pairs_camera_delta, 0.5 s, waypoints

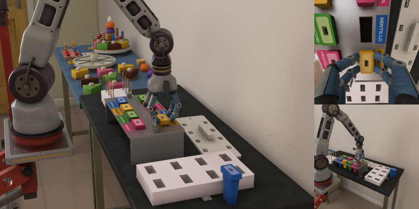R 18 40 1560, 2 94 35, 95 -12 29, 28, tips 18 -22 146, 18 22 146, -18 22 146, -18 -22 146. Camera 698, -1 -94 -35

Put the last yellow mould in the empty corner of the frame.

position x=+0 y=+4 z=+1 grip=+1 thumb thumb_x=+0 thumb_y=-1 thumb_z=+0 index index_x=+0 index_y=+1 index_z=+0 middle middle_x=+0 middle_y=+1 middle_z=+0 ring ring_x=+0 ring_y=-1 ring_z=+0
